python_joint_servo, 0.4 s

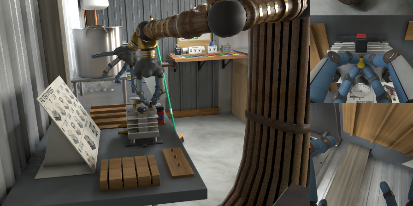R joints 93 81 -102 137 36 -78 8, 581 -506 198, 57 -29 -77, 67 71 22, 150, tips 0 -85 179, 146 0 157, 0 85 179, -146 0 157. L joints 19 85 -96 106 83 -85 22, 576 -64 152, 0 0 -100, -41 91 0, 18, tips 0 19 176, 19 -1 176, -1 -18 177, -18 0 176. Torso joints 440. Base. Camera 1141 1104 484, -43 -86 -25, -89 46 -4
right.servo_j([1.627, 1.417, -1.781, 2.392, 0.636, -1.354, 0.138])
right.gripper.move(0.150)
right.move_thumb(0.000, -0.085, 0.179)
right.move_index(0.146, 0.000, 0.157)
right.move_middle(0.000, 0.085, 0.179)
right.move_ring(-0.146, 0.000, 0.157)
left.servo_j([0.334, 1.485, -1.679, 1.858, 1.452, -1.490, 0.389])
left.gripper.move(0.018)
left.move_thumb(0.000, 0.019, 0.176)
left.move_index(0.019, -0.001, 0.176)
left.move_middle(-0.001, -0.018, 0.177)
left.move_ring(-0.018, 0.000, 0.176)
torso.move(0.440)
base.move(0.000, 0.000, 0.000)

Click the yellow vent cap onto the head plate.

right.gripper.move(0.149)
right.move_index(0.145, 0.000, 0.158)
right.move_middle(0.000, 0.084, 0.179)
right.move_ring(-0.147, 0.000, 0.157)
left.gripper.move(0.036)
left.move_thumb(0.000, 0.028, 0.179)
left.move_index(0.027, 0.000, 0.178)
left.move_middle(0.000, -0.028, 0.179)
left.move_ring(-0.027, 0.000, 0.178)
